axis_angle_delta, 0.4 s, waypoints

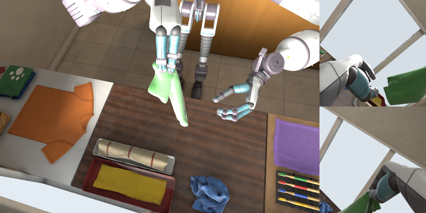R 800 34 1412, 45 11 -89, 86 21 46, 0, tips 20 48 153, 26 63 154, 6 62 153. L 732 203 1142, 42 -88 -20, -90 -43 1, 27, tips 22 -35 153, 30 -82 154, 6 -82 154. Base. Camera 1101 118 1812, -42 -17 -89, -26 96 -7

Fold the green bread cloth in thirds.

right position: 0.8 0.2 -0.1; rotation: 0.02 0.01 1.00 16.4; thumb: 0.5 2.9 -1.2; index: 0.3 -1.8 -0.8; middle: 0.1 -0.6 -0.3
left position: 0.7 -1.1 -0.7; rotation: -0.76 -0.30 -0.57 6.0; gripper: 2.8; thumb: 0.0 0.1 0.0; index: 0.0 -0.1 0.0; middle: 0.0 0.0 0.0
base: 0.0 0.0 0.0
